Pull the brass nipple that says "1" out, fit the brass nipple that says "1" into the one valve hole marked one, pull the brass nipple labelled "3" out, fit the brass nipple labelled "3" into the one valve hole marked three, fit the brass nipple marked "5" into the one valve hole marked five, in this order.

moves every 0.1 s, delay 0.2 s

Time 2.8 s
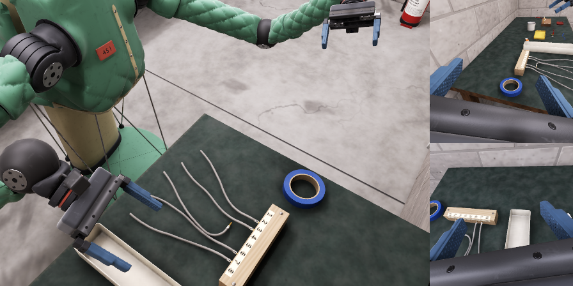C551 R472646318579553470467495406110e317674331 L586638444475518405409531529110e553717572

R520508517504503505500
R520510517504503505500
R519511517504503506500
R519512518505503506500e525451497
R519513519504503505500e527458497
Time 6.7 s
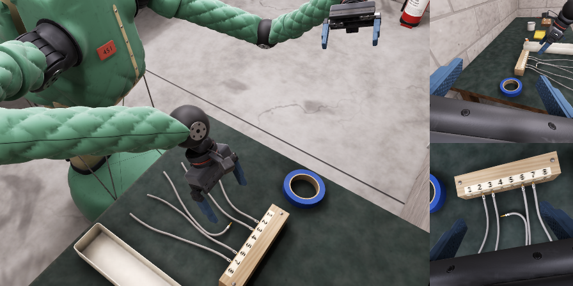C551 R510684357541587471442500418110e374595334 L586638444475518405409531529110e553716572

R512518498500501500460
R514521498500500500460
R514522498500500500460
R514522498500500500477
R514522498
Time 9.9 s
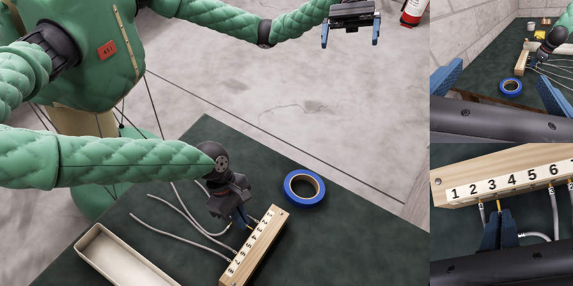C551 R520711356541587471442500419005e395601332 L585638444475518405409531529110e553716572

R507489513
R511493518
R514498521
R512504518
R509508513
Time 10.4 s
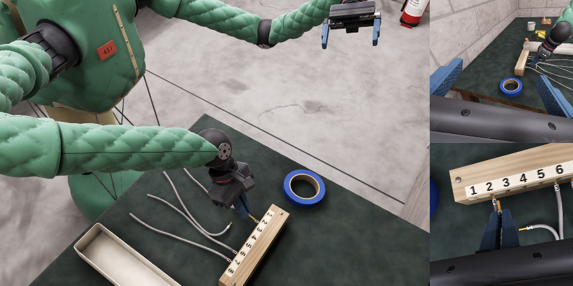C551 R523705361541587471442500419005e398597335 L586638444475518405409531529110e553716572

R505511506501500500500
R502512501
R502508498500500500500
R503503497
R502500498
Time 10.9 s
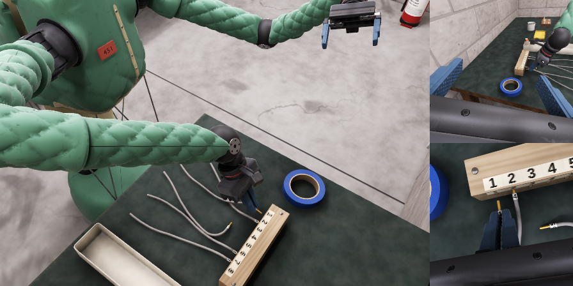C551 R527711366540587471442500419005e406597336 L586638444475518405409531529110e553716572

hold
hold
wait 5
R499499500498500497500
R498499501495500493500
R498499501493500491500
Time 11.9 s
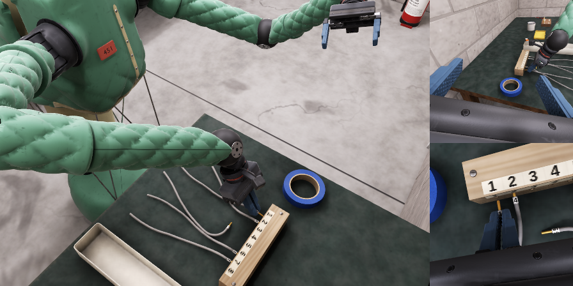C551 R529712365540587471442500419005e408598336 L586638444475518405409531529110e553716572

R499498501492500490500
R501498500494500492500
R501498500497500495500
hold
hold
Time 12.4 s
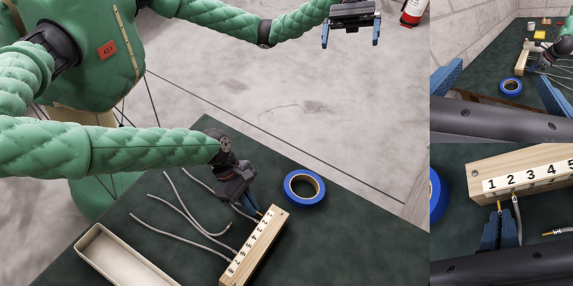C551 R528712365552577462442500419005e406601334 L586638444475518405409531529110e553716572

hold
R501499500
R502499500
R502499499
R502499499
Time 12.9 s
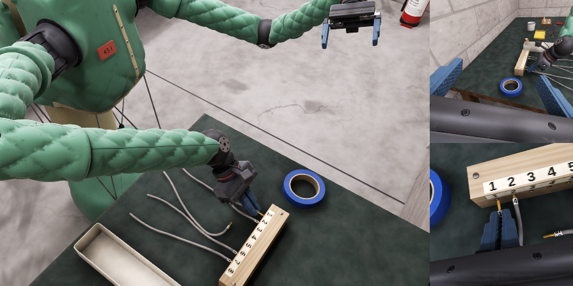C551 R529712365553575462441500419005e406602334 L586638444475518405409531529110e553716572

R502499499
hold
R501498499
hold
hold
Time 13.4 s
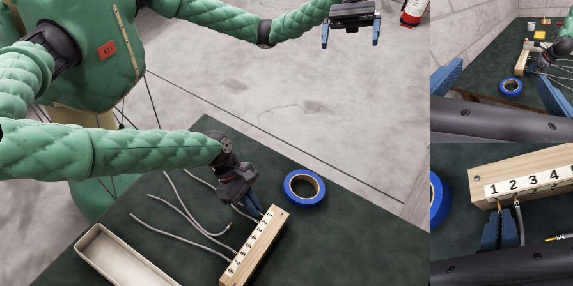C551 R530712364553575462442500419005e407602334 L586638444475518405409531529110e553716572

hold
R502499498
R503499497
R505498496
R505498496
R506499495
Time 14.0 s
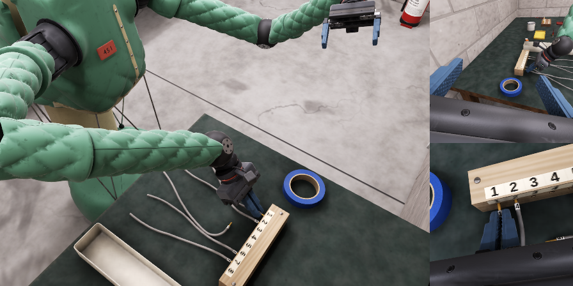C551 R531712364553576462442500419005e407602334 L586638444475518405409531529110e553716572

R507499495
R505499496
hold
R503498497
R502498498
hold
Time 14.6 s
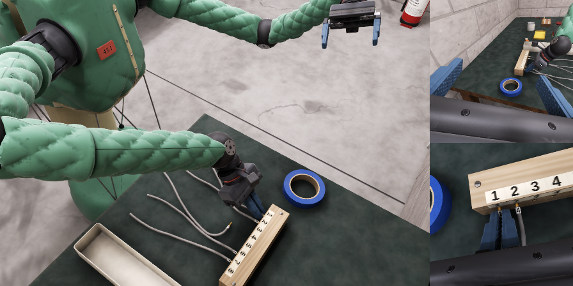C551 R532712363553576462442500419005e408602334 L586638444475518405409531529110e553716572

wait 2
R501498499
R500498500
R499498500
R498498501
hold
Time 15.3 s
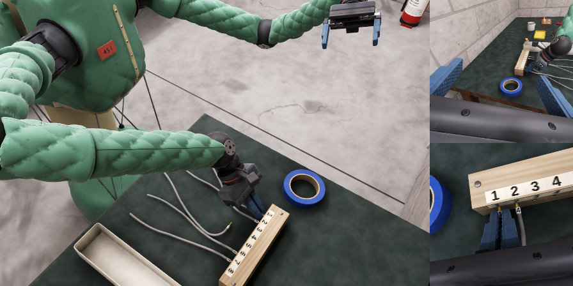C551 R532712363553576462442500419005e408602334 L586638444475518405409531529110e553716572

hold
R498498501500500500512
hold
hold
hold
hold
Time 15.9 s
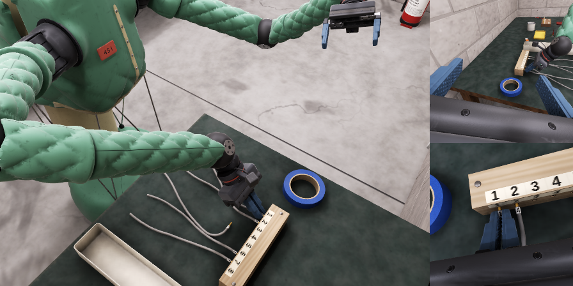C551 R532712363554575462442500419009e407602334 L586638444475518405409531529110e553716572

hold
R499496501
R498491502
R496486501
R494484499
R490486493501500502500
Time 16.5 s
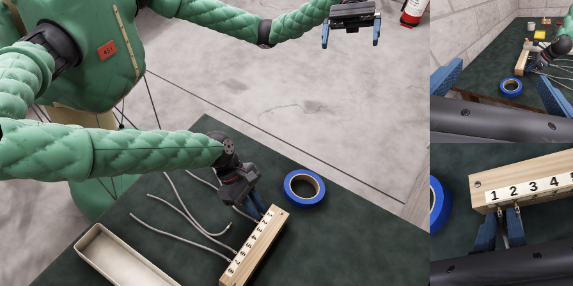C551 R531710363553575462442500419017e407601334 L586638444475518405409531529110e553716572

R485492484502500504500
R481497475503500505500
R476499468504500505500
R475499467504500506500
R476498469504500506500
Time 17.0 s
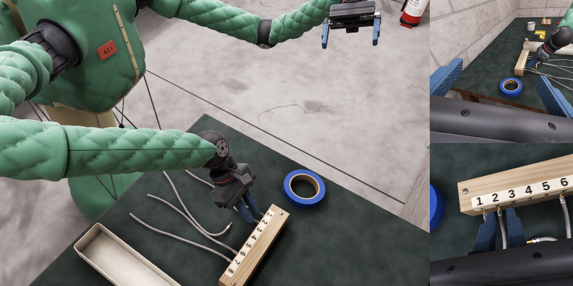C551 R525706357550579464442500419017e396599333 L586638444475518405409531529110e553716572

R481499474504500505500
R485501479503500504500
R490505484501500503500
R495510491500500502500
R499512496
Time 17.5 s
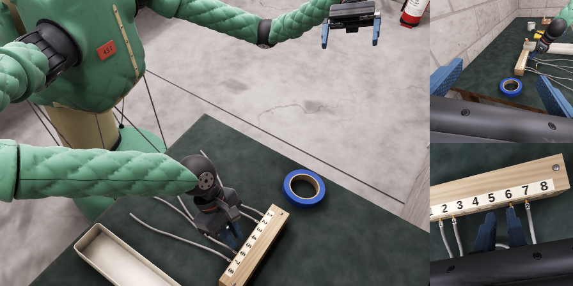C551 R514706341542586471442501418017e381602330 L586638444475518405409531529110e553716572

R501509498
R500504500
R500500501
hold
hold
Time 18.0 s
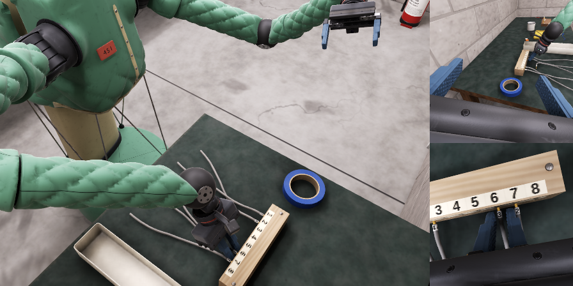C551 R513712338541587471442500418017e381604329 L586638444475518405409531529110e553716572

R499498501500500500483
hold
hold
hold
hold
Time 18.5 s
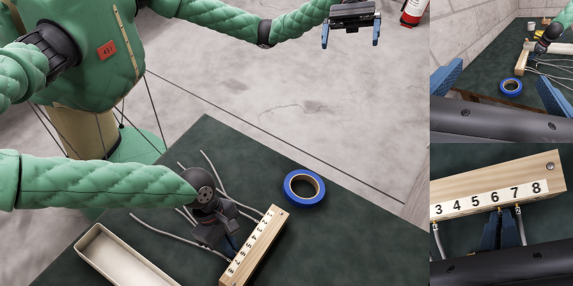C551 R513712338541587471442500418005e381604329 L586638444475518405409531529110e553716572

hold
R497498502
R495498503
R493498505
R492498506
R490497508
R490495508
R493490506
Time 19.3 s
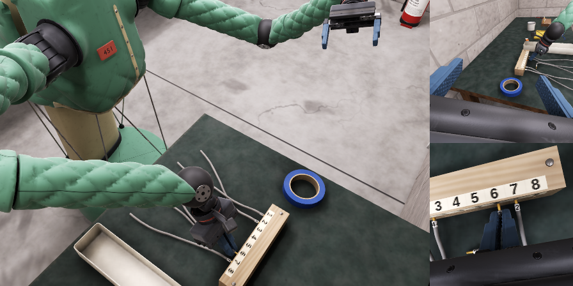C551 R512712339541586471442500418005e380605329 L586638444475518405409531529110e553716572

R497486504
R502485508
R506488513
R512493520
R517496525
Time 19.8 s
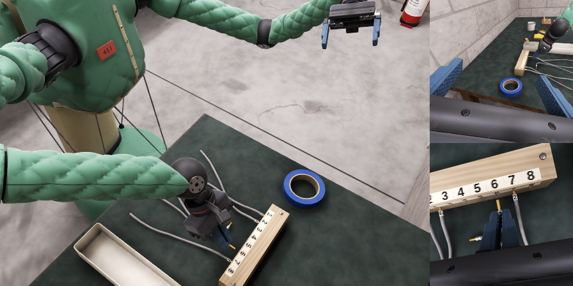C551 R509707342541586471442500418005e377603330 L586638444475518405409531529110e553716572

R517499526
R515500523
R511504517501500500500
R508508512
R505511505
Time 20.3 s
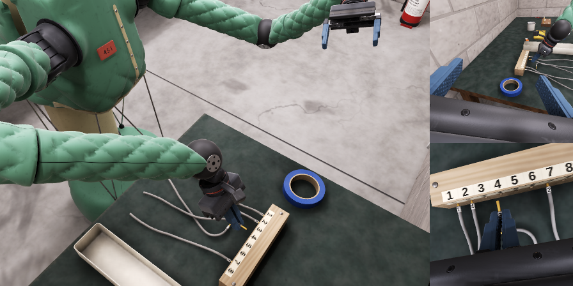C551 R517706353541587471442499419005e389597333 L586638444475518405409531529110e553716572

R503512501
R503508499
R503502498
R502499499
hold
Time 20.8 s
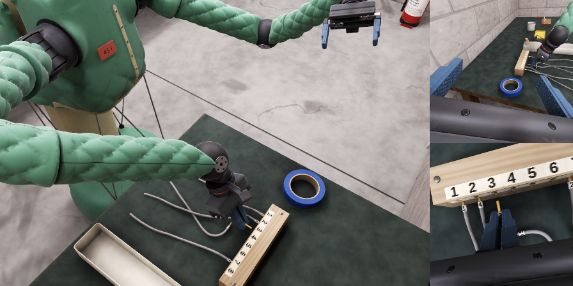C551 R521712356540587471442500419005e396599333 L586638444475518405409531529110e553716572

hold
hold
R501500500
R501501499
R501501499
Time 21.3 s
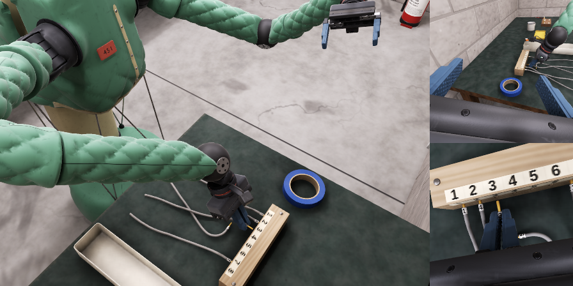C551 R521712355541587471442500419005e397599333 L586638444475518405409531529110e553716572

R501499500
R502498500
R502498499
R502499499
R501499499
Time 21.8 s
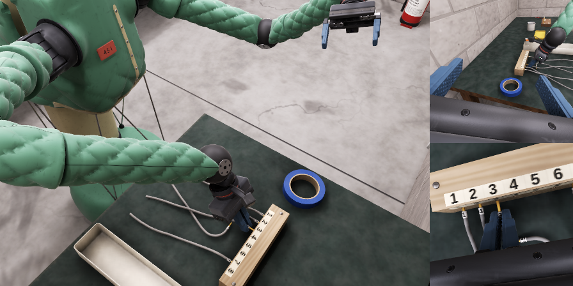C551 R523713354540587471442500419005e398599333 L586638444475518405409531529110e553716572

R501499499
hold
hold
R502499499
R504499497
R505499496
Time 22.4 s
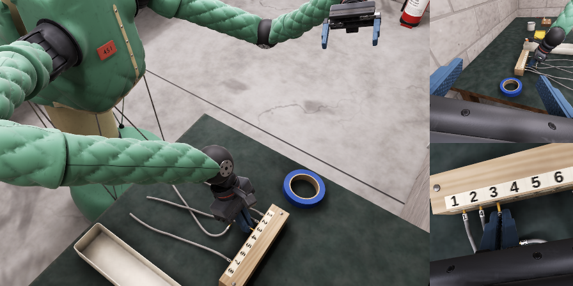C551 R523713354540587472442500419005e398599333 L586638444475518405409531529110e553716572

R506499496
R506499495
R506499495
R504499497
hold
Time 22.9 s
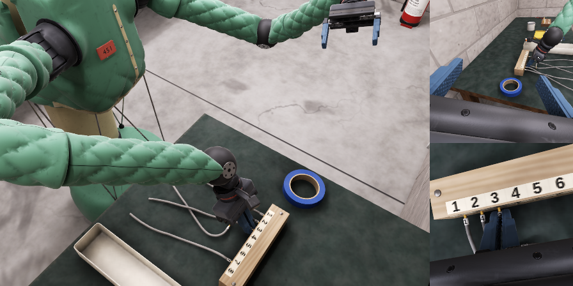C551 R525713353540587472442500419005e400599334 L586638444475518405409531529110e553716572

R503499497
R502499498
hold
hold
hold
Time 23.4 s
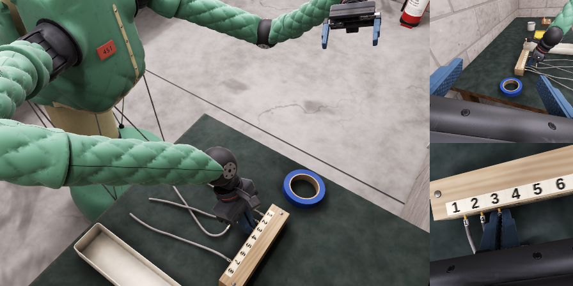C551 R525713353540587472442500419005e400599334 L586638444475518405409531529110e553716572

R501499499
R500499500
hold
R499499501
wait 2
R499499501500500500512
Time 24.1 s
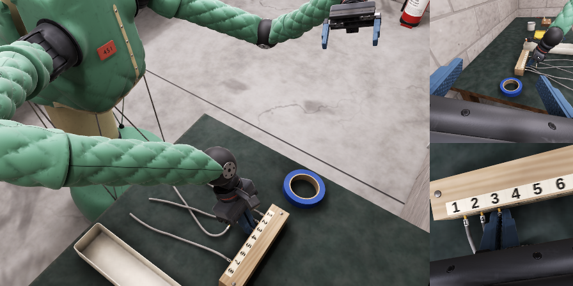C551 R525713353540587471442500419005e399599334 L586638444475518405409531529110e553716572

hold
hold
hold
R498495501
R498490502
R497486503499499500500
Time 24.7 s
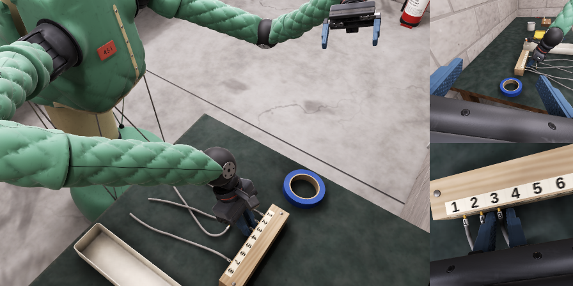C551 R525713353541587471442500419017e399599334 L586638444475518405409531529110e553716572

R496483503499498500500
R495485502500494501500
R494490501500487503500
R493495501499482504500
R493497501499481503500e492508495
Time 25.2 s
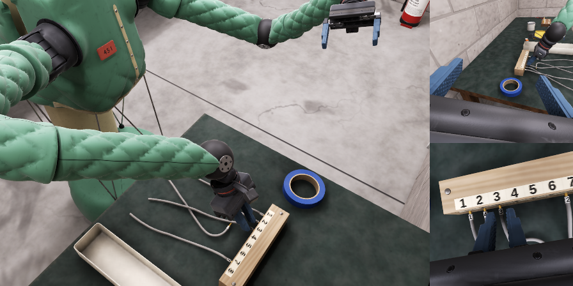C551 R523707354541587473446499416017e395597334 L586638444475518405409531529110e553716572

R493499501500481503500e493510494
R493499501499482504500e496510495
R494499501499482504505e497510495
R494500501499481504500
R494499501499481503500
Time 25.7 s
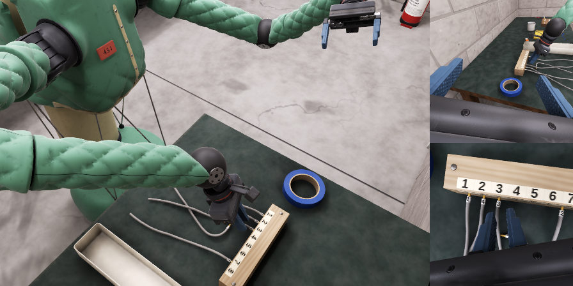C551 R520706354542589486477495403017e387599332 L586638444475518405409531529110e553716572

R494499501500482503500
R494499501500481504500
R494500501499481504500
R494500501499481503500
R494500501499481503500
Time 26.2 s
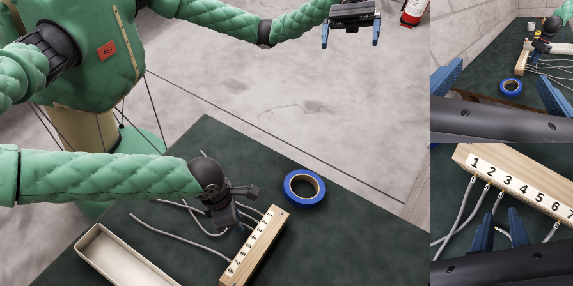C551 R517707354539592499513494401022e382605329 L586638444475518405409531529110e553716572

R494500501499482504500
R494499501499482504500
R494499501499481504500e507515494
R493500501500481504500e508514495
R493500501500482503500e510509497
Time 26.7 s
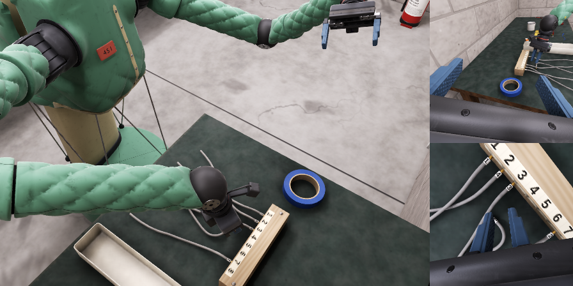C551 R514707353531595510546494411022e380610327 L586638444475518405409531529110e553716572

R494499501499482503500e511507498
R493499501499481504500
R493500501499482504500
R495499501499485503500
R496499501500489502500
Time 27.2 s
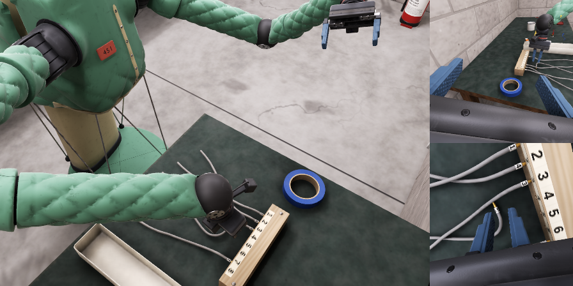C551 R510708353519596518574498433022e380615325 L586638444475518405409531529110e553716572

R497499501500494501500
hold
R499498501
hold
hold
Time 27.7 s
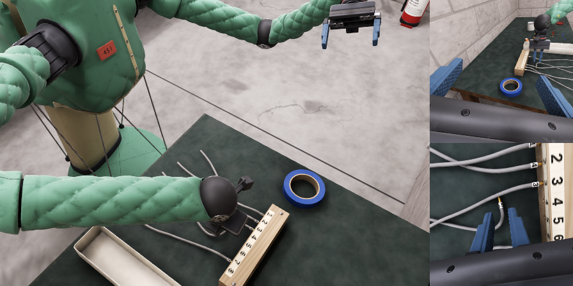C551 R509708353513597520585500447022e382616324 L586638444475518405409531529110e553716572

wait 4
R500503502500499500500
R501508503
R502512504
R502513504500499500500e518498502
R501510504e518493504
R501505503e516493504
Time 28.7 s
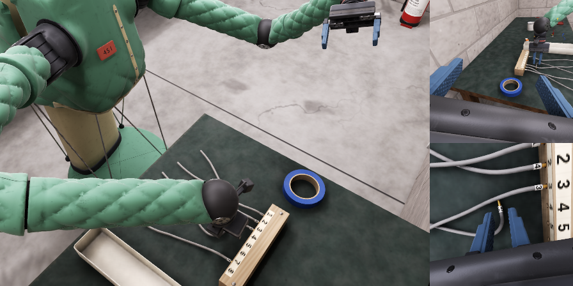C551 R509713354512597520585500448022e384616324 L586638444475518405409531529110e553716572

hold
R499499502
hold
R499499501500500500478
hold
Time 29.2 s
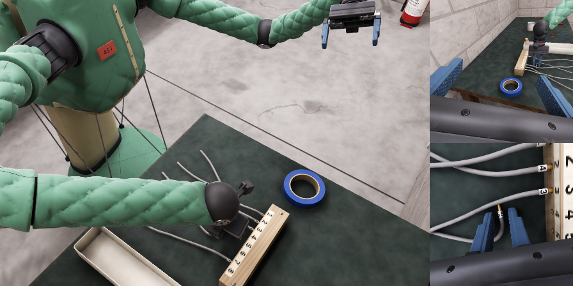C551 R510716355512597521586500449022e387613326 L586638444475518405409531529110e553716572

hold
hold
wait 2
R498497498
R496495496500502500500
R497495495500507499500
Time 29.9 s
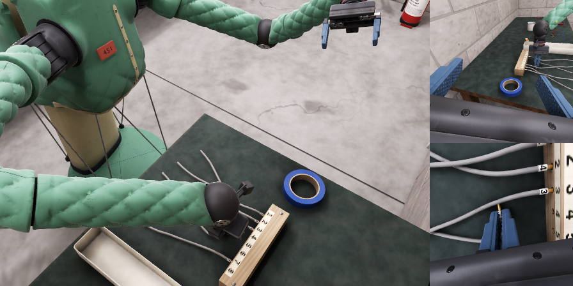C551 R510716355512597521586500449005e387613326 L586638444475518405409531529110e553716572

R498496495500513498500
R500496496500516497500
R501496498500517497500
R501496499500518496500
R502496499500518496500
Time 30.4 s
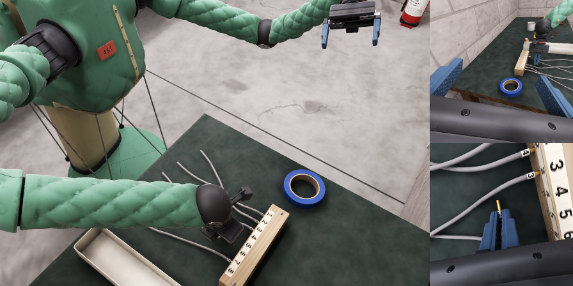C551 R509715352519596518574498433005e382612326 L586638444475518405409531529110e553716572

R501497499501518496500e502497501
R501497499501518497500
R501497498500518497500
R501497499500518497500
R501497499500518496500
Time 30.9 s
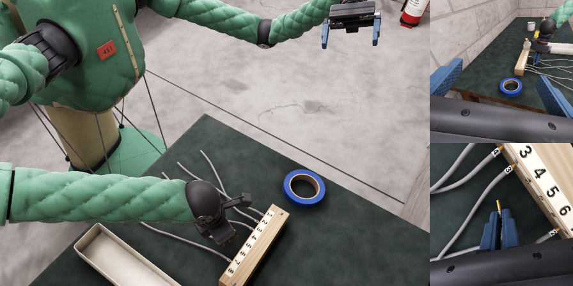C551 R510714350531595511546495412005e379609327 L586638444475518405409531529110e553716572

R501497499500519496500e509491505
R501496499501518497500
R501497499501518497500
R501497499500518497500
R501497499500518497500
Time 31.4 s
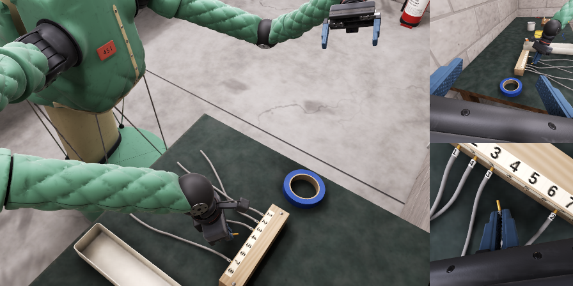C551 R511713349538592500514494401005e379602330 L586638444475518405409531529110e553716572

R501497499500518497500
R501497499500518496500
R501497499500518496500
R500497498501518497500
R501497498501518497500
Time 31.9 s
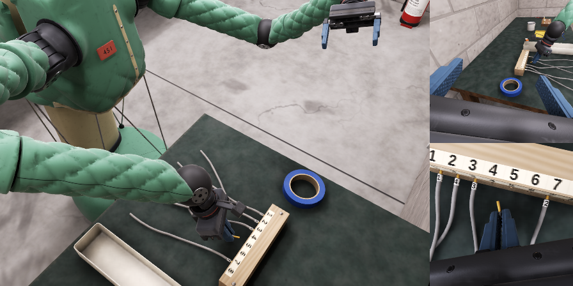C551 R512712348542590487479495402005e383595334 L586638444475518405409531529110e553716572

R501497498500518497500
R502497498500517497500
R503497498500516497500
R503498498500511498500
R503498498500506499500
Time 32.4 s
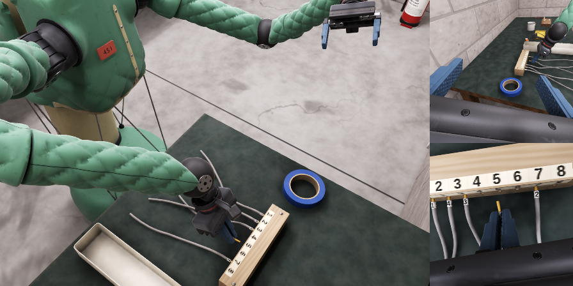C551 R513712346541588474449499414005e387593335 L586638444475518405409531529110e553716572

R502498499
hold
hold
R500499500
R501500499
R501500499
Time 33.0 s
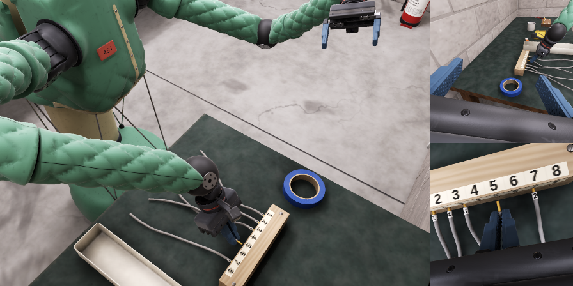C551 R514712345540587471442500419005e390593336 L586638444475518405409531529110e553716572

R501499499
R502498499
R502498499
R502498499
R502498499
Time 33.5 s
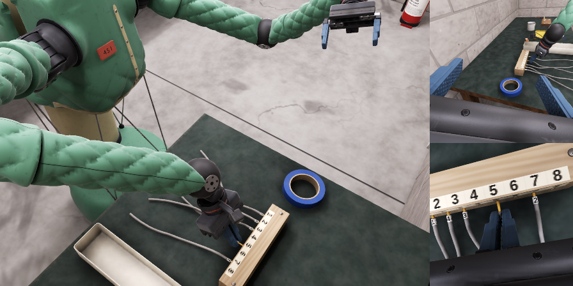C551 R516712344540587471442500419005e391593336 L586638444475518405409531529110e553716572

hold
hold
hold
R502498499
R504498498
R506498497
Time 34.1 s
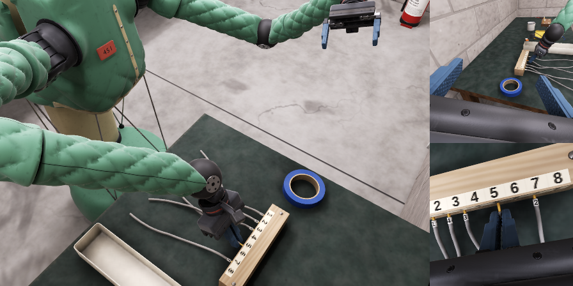C551 R516712344539587471442499419005e391593336 L586638444475518405409531529110e553716572

R506498496
R507498495
R507499495
L499499501
hold
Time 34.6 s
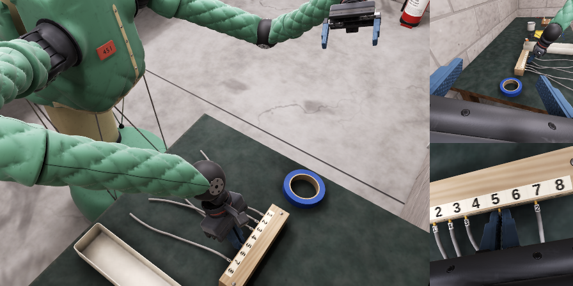C551 R518712343539588472442499419005e393593336 L586638444475518405409531529110e553716572

R504498498
R503498498
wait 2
R502498499
R501498500
R500498501
R499498501
